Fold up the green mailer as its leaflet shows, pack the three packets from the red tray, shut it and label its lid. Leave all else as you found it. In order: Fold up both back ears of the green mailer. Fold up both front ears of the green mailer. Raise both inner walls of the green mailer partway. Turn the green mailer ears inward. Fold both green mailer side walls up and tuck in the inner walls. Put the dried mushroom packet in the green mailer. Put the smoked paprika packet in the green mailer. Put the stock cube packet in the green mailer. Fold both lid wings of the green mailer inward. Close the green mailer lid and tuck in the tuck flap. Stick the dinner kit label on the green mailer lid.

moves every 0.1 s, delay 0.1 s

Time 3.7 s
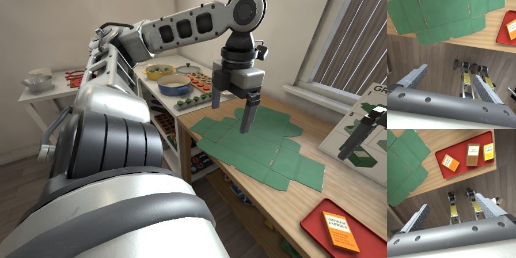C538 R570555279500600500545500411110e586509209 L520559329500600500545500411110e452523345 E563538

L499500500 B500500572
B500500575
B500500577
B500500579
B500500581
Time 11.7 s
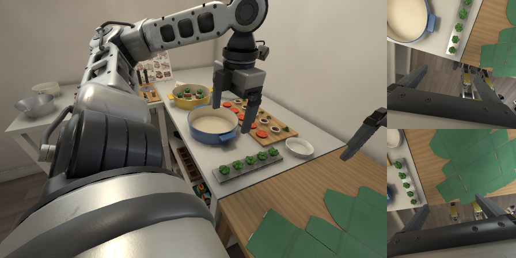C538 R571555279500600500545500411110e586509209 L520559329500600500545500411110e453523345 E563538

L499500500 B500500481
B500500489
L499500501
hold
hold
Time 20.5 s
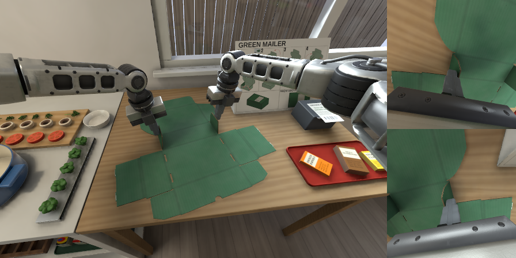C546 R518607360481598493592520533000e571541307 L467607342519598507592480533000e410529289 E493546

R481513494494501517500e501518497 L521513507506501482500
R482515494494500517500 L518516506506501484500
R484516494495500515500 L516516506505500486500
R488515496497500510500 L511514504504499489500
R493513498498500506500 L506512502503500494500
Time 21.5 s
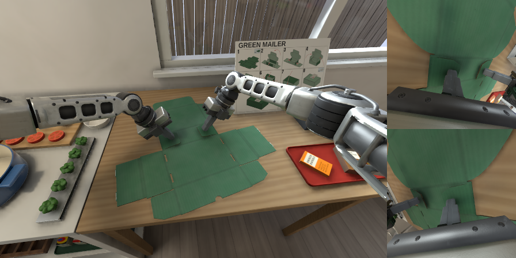C546 R508617357453587484582549529000e569553305 L477617346547587517582450529000e406543286 E493546

R512482504504500489500 L488482496496500511500
R523475508505500485500 L477475492495500515500e500468503
R534476510505500484500 L468477487494500516500
R545488505506500484500e521479497 L462487476494500516500
R551500495505500485500e530485492 L463500464494500515500
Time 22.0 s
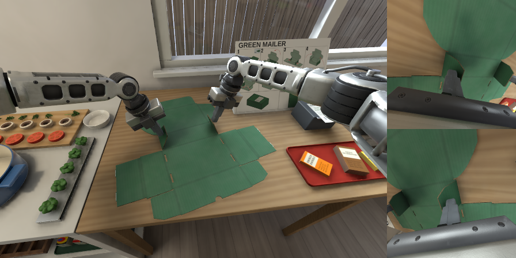C546 R523607360477597492591524533000e575542305 L463607339523597508591476533000e404529285 E493546

R547505476503500489500e542492483 L478506452496500511500
R539507459502500493500e549494476 L495507444497500507500
R535508451502500495500e548495472 L504507440498500505500
R534507450501500495500e544496469 L505507440498500505500
R533507451501500495500e540495467 L504507440498500505500
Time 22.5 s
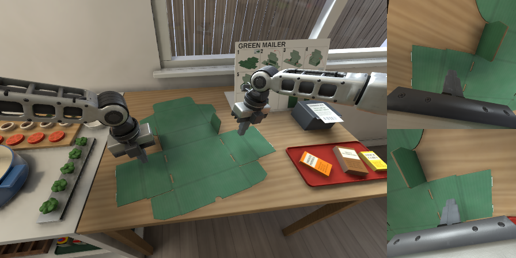C546 R544611342491600497594509533000e595539295 L459610312509600504594490533000e397523280 E493546

R533507451501500496500 L505507441498500505500
R532509452501500496500 L505509442497500505500e504502504
R528512456501499496500 L504512448497500504500e510504508
R516517472500499497500 L504517467e509511508
R505520488 L503520487499500501500
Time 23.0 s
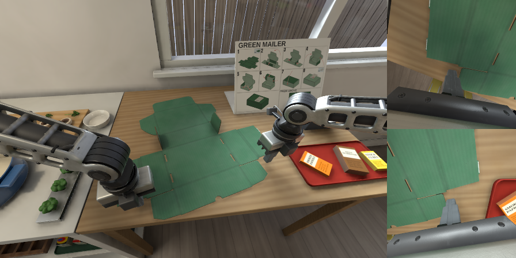C546 R561617317499600501594500534000e615538275 L461617282501600501594499534000e399525282 E493546

R500514497 L502515497
R500504500 L501505500
hold
hold
hold
R495502499500499500500 L510501501500499500500
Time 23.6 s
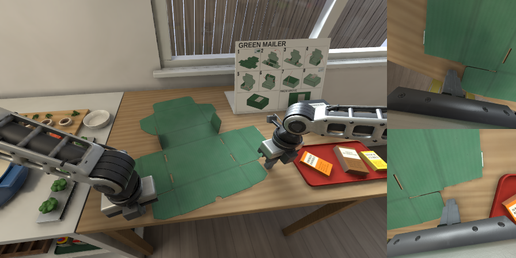C546 R561620316500600500594500534000e615539275 L462620281500600500594500533000e400527283 E493546

R491502498 L518502501500498500500
R490502498 L514502501
R493501499500499501500 L506501501
R495496499 L502496501
R496491499 L502490502
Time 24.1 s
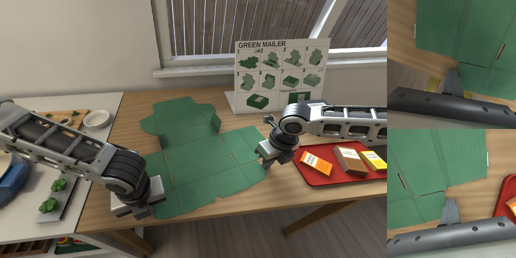C546 R558619315501600500594499535000e614539277 L467619280499600500594501535000e405528286 E493546

R495484498 L505483503
R492479497 L507479503
R488477496 L511477505
R486481495 L513480505e507487502
R495497499 L504496502e501496500
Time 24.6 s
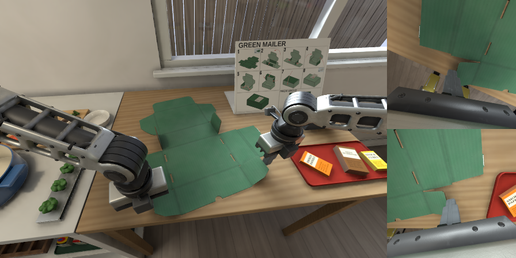C546 R555609314501600501594499535000e614536277 L470609282499600499594501535000e406522286 E493546

R508514503 L492514498e492506497
R515526506 L484526495e488514495
R516529506 L483528495
R504519501500500500500 L496518499
R489505496 L511505504
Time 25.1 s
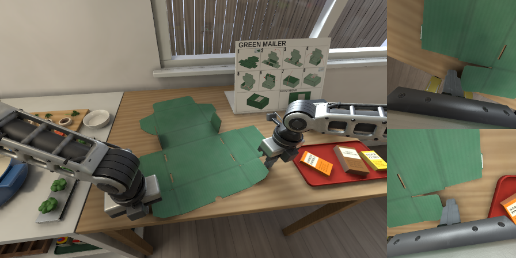C546 R560620316500600500594500535000e615539276 L465619280500600500594500535000e403528285 E493546

R489492497 L511492504
R495483499 L504484501
R493479497 L507479503
R488478495e498490504 L512478505
R481479493 L519479507
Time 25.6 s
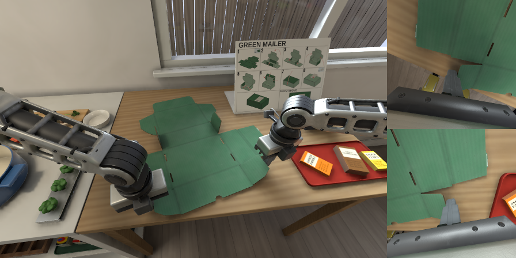C546 R555611314500600500594500535000e614537277 L470611282500600500594500535000e406523286 E493546

R475482491499500501500 L524482509500500499500e519488508
R472488490498500505500 L528488511502500495500
R472494490497500509500 L529493511504500491500
R473500489495500513500 L526500510505500487500
R475504490494500516500 L524505509506500484500
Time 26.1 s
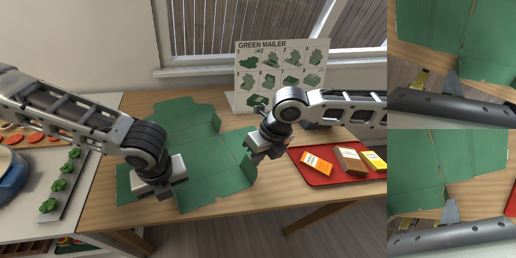C546 R540606308488599496593513535000e611536281 L484606287512599505593487535000e412523289 E493546

R479509492493500517500 L522509508506500483500
R480513493493500517500 L520512508506500482500
R482515494494500517500 L518515507506500483500
R484516494495500515500 L516516506506500485500e491528494
R489515496497500510500 L512515504504500490500e495522496
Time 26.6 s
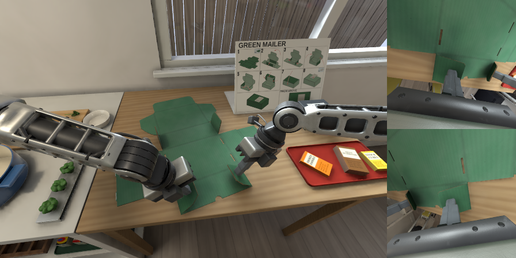C546 R530613304458589484584545531000e612542278 L495613292542589516584455532000e406536286 E493546

R494513498498500506500 L506513502502500494500e497515497
R497509499 L502509501501500497500e498509498
R499506499 L501506500e500507499
R499503499500500500500
R501501500500500499500 L499500500500500501500
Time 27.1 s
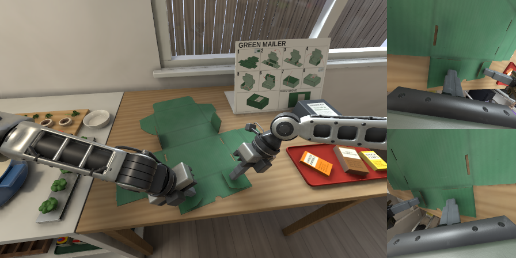C546 R528617304453587483581550531000e612545278 L497617292547586518581450530000e405541285 E493546

R505492501501500495500 L495492498498500506500
R512482504504500489500 L488483496496500511500
R523476509506500485500 L478476491494500514500
R533477513506500484500 L467476488494500516500e500459498
R541487520506500484500 L456487488494500516500
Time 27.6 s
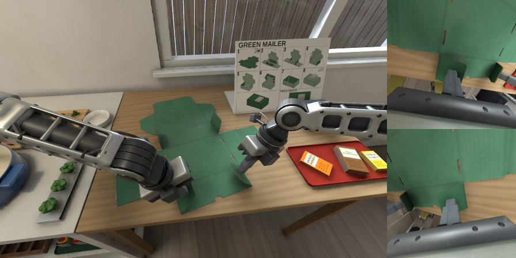C546 R537608307472595490589530533000e613539277 L488608289529595511589469533000e406526286 E493546

R546499527505500485500 L447499490494500515500
R541506536504500489500 L444506500495500511500
R534507544503500493500e494498509 L445507510497500508500
R530507546502500494500e490499514 L446508515498500507500
R530507547502500494500e488500516 L446507516498500506500e471506471
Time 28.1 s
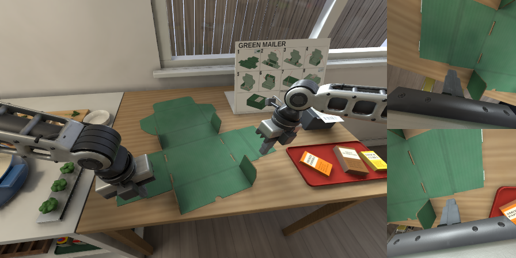C546 R559610328490599496593510535000e612537279 L458610290510599504593490535000e391521274 E493546

R530508547502500494500e486501518 L447507516498500506500e470516469
R529508545503500494500 L448509515498500506500e476515472
R524511537502500495500 L457511513498500505500
R517516527502500497500 L469515509499500504500
R508519515 L484518505e497511497
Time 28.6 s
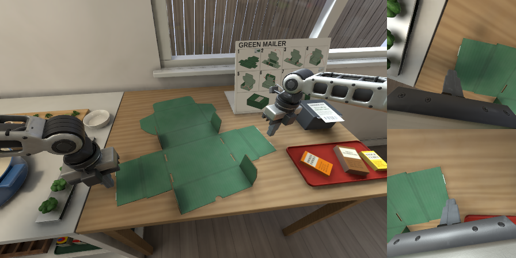C546 R572615349499600499594501535000e604539288 L433615297501600500594499535000e380527262 E493546

R502518505501500499500 L495518502e499515500
R500511501 L500511501500500500500e500511501
hold
R500501500
hold
hold
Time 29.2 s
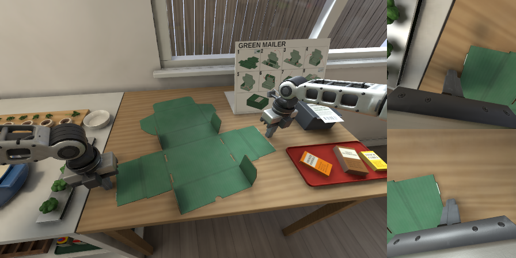C546 R573620351500600500594500535000e603541289 L432620298500600500594500535000e379532262 E493546

R493502497 L507501503
R487502495 L513502506
R488502496 L511502505
R494501498 L507501503
R496496499 L505495502
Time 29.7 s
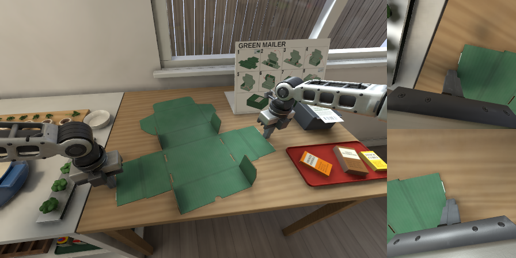C546 R570620349501600501594499535000e602541290 L435620299499600500594501535000e381532265 E493546

R495488499 L505488502
R493480498 L507480503
R489477496 L510476503
R484476495 L515474505
R480476493 L519475507
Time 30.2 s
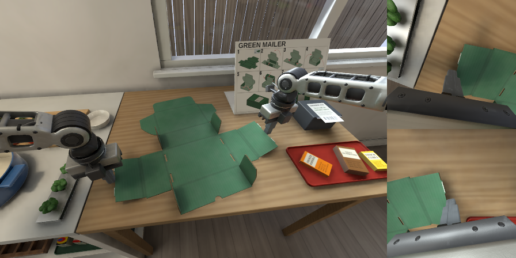C546 R568612349501600501594498535000e604538289 L437612300499600499593501536000e381529264 E493546

R477480492 L522480508
R477487492 L521486508
R484495495 L515493506e508494509
R494502498 L506501502
R506508503 L494508498
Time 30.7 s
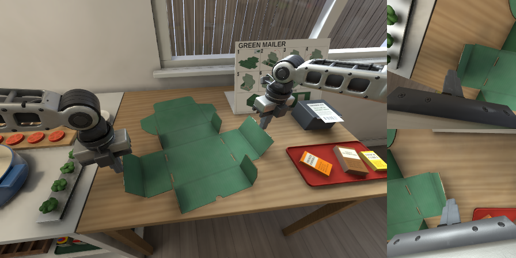C546 R560604346501600501594499535000e603535289 L444603303499600500594501535000e386524269 E493546

R515513506 L485514494
R517519506e501503499 L483519493
R516520505 L485520494
R512515504 L488515495
R509506504 L490505496
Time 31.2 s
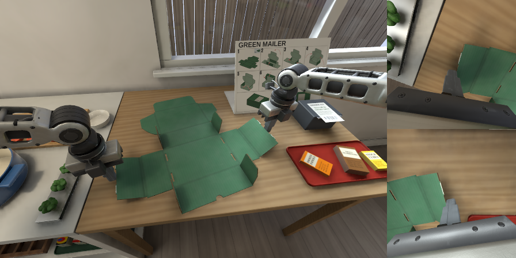C546 R568612349500600500594500535000e604537289 L437612300500600500594500535000e381529263 E493546

R506483503 L493483497
R501464498 L499464503e499482495
R486468479502500501500 L515469521498500500500
R471483459503500501540 L530483541496500499540
R464492451503500501540 L538491550495500498540
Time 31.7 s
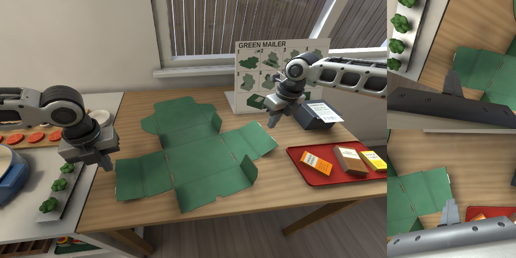C546 R563600340499600503594500535000e609533284 L441600308501600497594500535000e386523269 E493546

R462492449503500501540 L539492551495500498540
R461491448503500502540 L538492550495500498540
R463493450504501502500e503497497 L537493549495500498530
R468501458506501503500e501500498 L531500541493500497500
R474508466508500504500e500504499 L525508533490500496500
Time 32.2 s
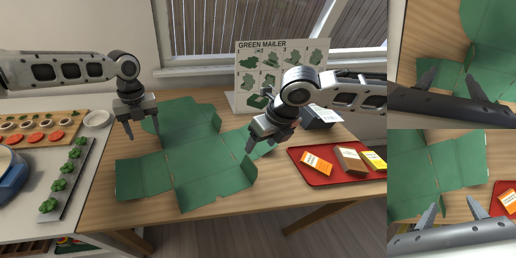C546 R544597314496599512594499535071e612533280 L461597334505599485594500535070e412527289 E493546

R482509476506500503500 L517509523492500497500
R491504490 L508505510
L500502502500500500500
hold
hold
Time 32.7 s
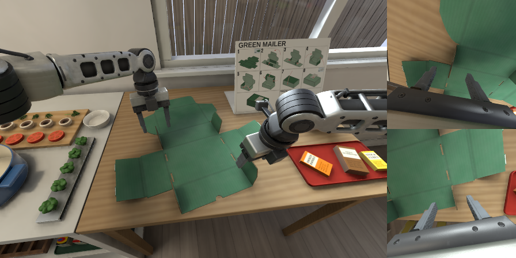C546 R539599308494598518594500534071e612534280 L466599340508597478594500535070e423532293 E493546

hold
R501515500501500500480 L501514501499500499480
R501529500502500501460 L502528501498501499460
R501528501501500501460 L501529500498501499460
R501520500501500500465 L501521500499500500460
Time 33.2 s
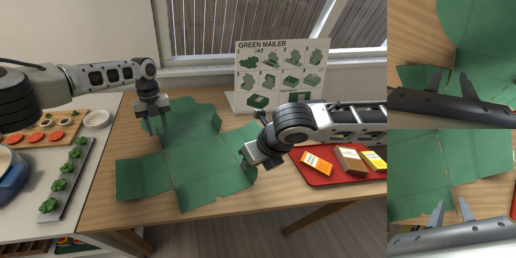C546 R539608308493598519594500534026e611538280 L466608340509597476594500534030e425538294 E493546

R500511499 L500511500e504504500
Le501499500
hold
R500505500498500500500 L499501501501500500500
R499503502493500498500 L499500500503500501500
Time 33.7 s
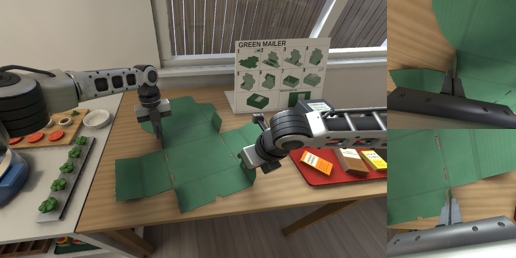C546 R539610309493598520594499535003e611539281 L466610341509597476594500535002e426538294 E493546

R498501504486500496500e486494517 L500499499506500503500
R497499507479500493500 L500498498509500504500
R497498509475501491500 L501498497511500504500
R496498512472501489500 L501498497512501504500
R495499513470500489500 L502498496512501504500
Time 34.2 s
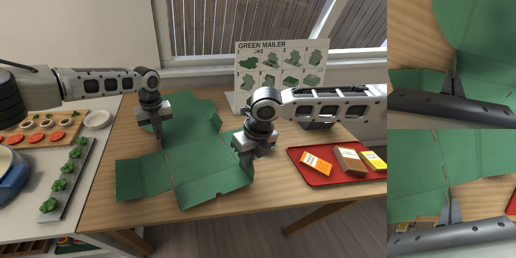C546 R538608312507598481594500535003e598537294 L467610339502600494594500535002e419533293 E493546

R495501514471501489500 L502498495512501505500
R495502513473501490500 L503498495513501505500
R495504512476501491500 L503498495513501505500e497485498
R496505509480500493518e455510514 L503498495513501505500e499486497
R497505506488500496500e470503508 L503499494513501505500e502487499
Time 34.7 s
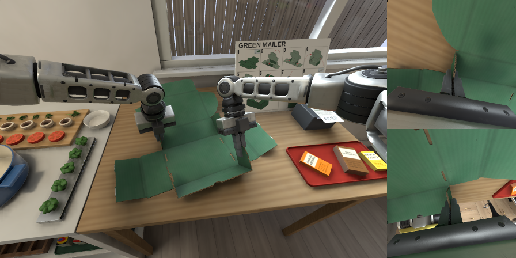C546 R536608318524574437594500535020e572543306 L468608336493598518594500535002e416525291 E493546

R499501502496501499525e488497504 L502499494513500505500
R501499498506501502500 L502499494514500505500
R500499499512500504500 L502500495514501505500
R493497518513500504500 L502500495513501505500
R486496539511500504500 L502501496511500505500
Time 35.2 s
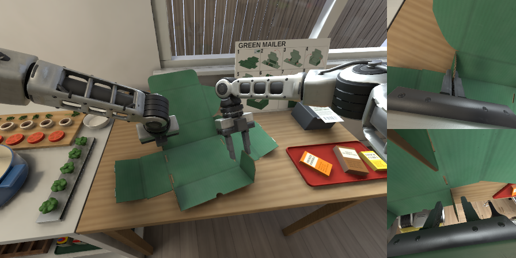C546 R535607321521580444594500534045e573539306 L469607333485590542594500534002e418521291 E493546

R482497549509500504500 L501501497509500504500
R482497549509500503500 L500501498507500503500
R483497546509500503500 L500502499504500502500
R484498543508500503480
R489499530506500502500
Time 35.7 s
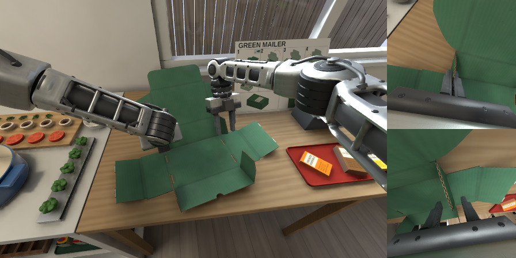C546 R526606345516589457594500534043e557540309 L469607332481584551594500535002e421521292 E493546

R495499513503499501472
hold
L499502501500500501538
hold
hold
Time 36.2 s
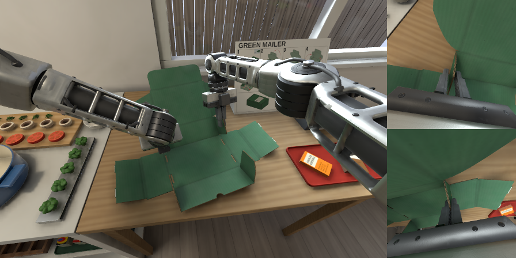C546 R524605350515590460594500535003e548541309 L469608332481584551594500534040e421522292 E493546

hold
L500499500500500500520
L503486492500501500500
L508464480499504501504e499474494
L511460471496513506500e500465492
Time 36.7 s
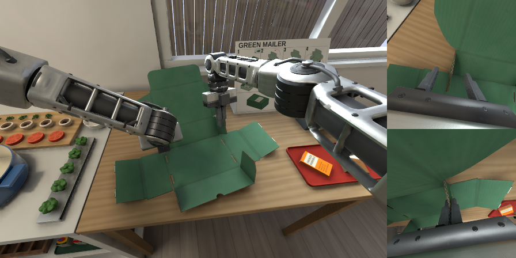C546 R524605350515590459594500535003e547541308 L471600328482584551595501532064e420516291 E493546

L511471468493525511500e502471492
R500502500504500501500 L510484471491531513500e503478493
R501502498509500503500e537487501 L509492475490532514500e504483495
R503503495513500505500 L509495477491530513500e506486496
R504504492517501506500 L508496478491528512500
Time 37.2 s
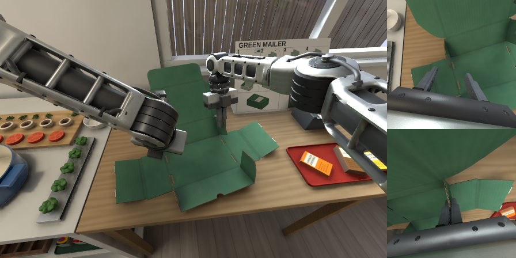C546 R525605349511595470594500535003e560537309 L476591313488588546594524477064e422504287 E493546

R504506491519500507500 L507497479492528512500
R505508491521500508500 L507496478491530513500
R505510490524500509500 L508496476490532514500
R505511490523500509500e542496482 L509497474490533514500
R504512490520500508500 L508501474490533514500
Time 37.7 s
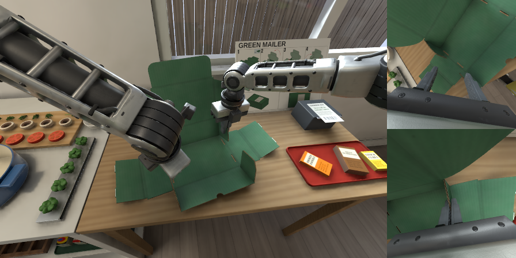C546 R526608344495599513594500534003e587532301 L481589299490593536557535426064e426499286 E493546

R503513493515500505500 L507511478493524510500
R502514495509500503500 L505520483496514506500e519508507
R501512497503499501500 L503516491498506503500e514506505
L501507498e505502502
hold
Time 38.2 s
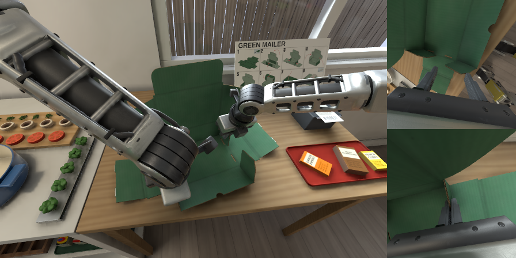C546 R527610342489595530594500534003e595533297 L483595292488594532532534412064e433501289 E493546

hold
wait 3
L500500502
L500500503
hold
hold
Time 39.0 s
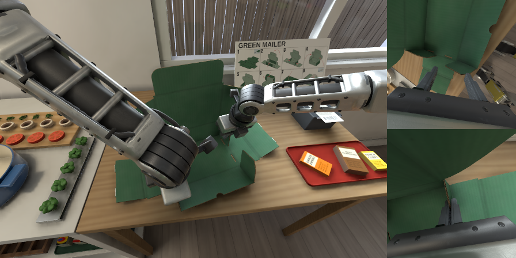C546 R527610342489595530594500534003e595533297 L483595292488594532533534412064e433501289 E493546

hold
L500507500
L500511501500500500497
L498506507
L495498515499500499495
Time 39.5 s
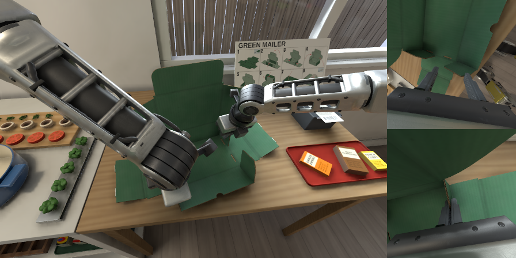C546 R527610342489595530594500534003e594533297 L483597293488594532532534412062e433502290 E493546

L491499523494500498500
L489503528489500497493
L488508530487500495500
L488512530486500495494
L488516529488499496500
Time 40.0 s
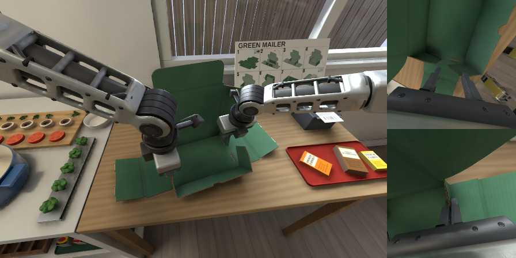C546 R527611342489595530594500534003e594533297 L479596305495599515534516407044e421505288 E493546

L490519525491499497500
L492520518495500499500
L495520512e503511504
L497516504e504505503
R500506501499500500528 L498513500
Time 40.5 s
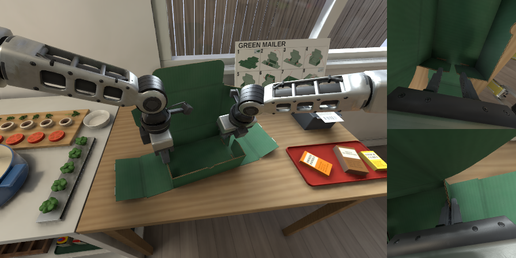C546 R527611342489595530594500534003e594534297 L475601315499600504535504406040e416514290 E493546

R500504501
R501496501
R505472495
R513453490498499500470
R530458499495499504500
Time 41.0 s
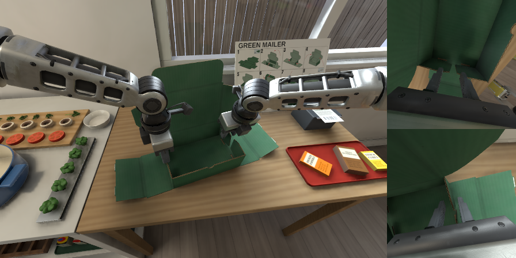C546 R529603339489595529594501534031e596532295 L475601315499600505535505406041e416513289 E493546

R545474511492499508500e531491470
R554486520491500509500
R556494523491500510500
R555506523491499510500
R551518521493499508500
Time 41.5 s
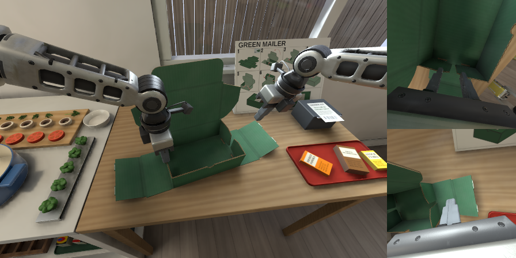C546 R558593348471595514591523533000e612529281 L475601316499600505535506406041e416513289 E493546

R539534516496499506500
R526546511498500505500e495516507
R512550506498500504500
R502545502499500503500
R498527500499500502500
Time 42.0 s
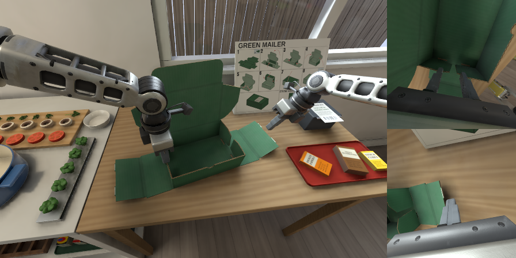C546 R570615352462592508588534532000e609539283 L475601315499600505535506406041e416513289 E493546

R499509501
R499501501
hold
hold
hold
hold
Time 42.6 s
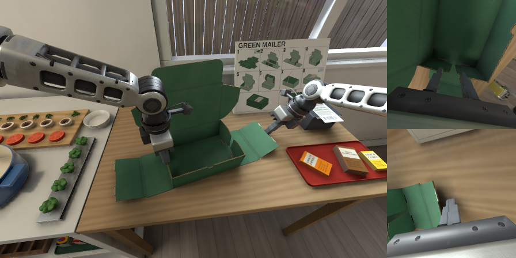C546 R570617352461592508588534532000e609540284 L475601315499600505535506406041e416513289 E493546

R499501502
hold
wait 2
L498513498498500500490
hold
L499513498
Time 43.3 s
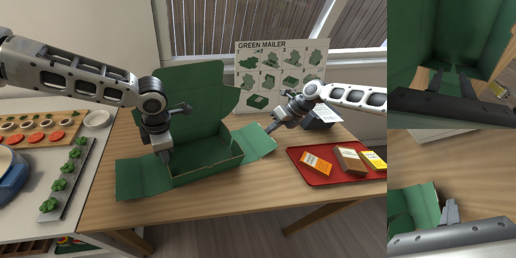C546 R570617352461592508588534532000e608540284 L475602315499600505535505406029e416513289 E493546

R500501501
hold
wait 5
R490502498497500509500
R481501495494500518500
R477487493493500518500
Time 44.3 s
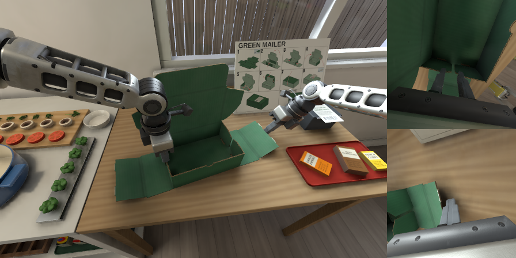C546 R567618352453588505585543531000e608541284 L475602315499600505535505406029e417514289 E493546

R477471493495500514500
R478465493496500512500
R480467493495500511520e504491497
R478472492495500511500
R472476491496500511523
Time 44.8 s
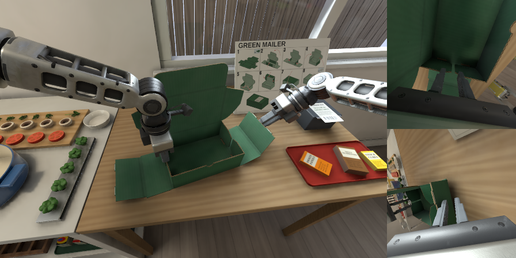C546 R554601347431572497569567525020e610540282 L475602315498600505535505406029e417513289 E493546

R465481488497500509500
R460487487497500507516
R460494486498500504500
R462500487500500501504e497499504
R468506490502500498500e497497504
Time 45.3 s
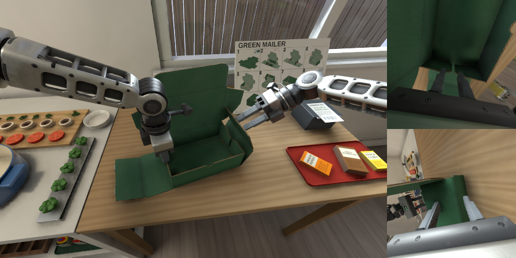C546 R533595340424565495562575522060e610540282 L475602315499600505535505406029e417514289 E493546

R476512493503501495500e497497504
R485514495506502489500
R492513498509503483497
R496512499510503481500
R497512500511502480494
